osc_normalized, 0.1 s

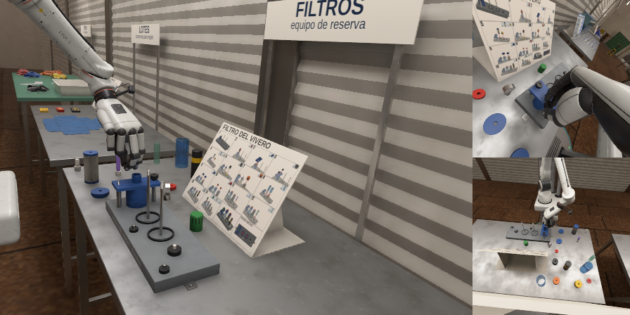R 479 104 152, 1 2 -100, 28 -96 -2, 16, tips 22 48 176, 34 87 178, 9 84 178, -14 60 79, -31 60 73. Base. Camera 196 -915 507, 53 79 -29, 84 -53 9

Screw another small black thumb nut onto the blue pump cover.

[-0.075, -0.076, 0.012, -0.003, 0.002, -0.037, 0.98, 0.000, 0.000, 0.000, 0.000, 0.000, 0.000, 0.000, 0.000, 0.000, 0.000, 0.000, 0.000, 0.000, 0.000, 0.000, 0.000, 0.000, 0.000]
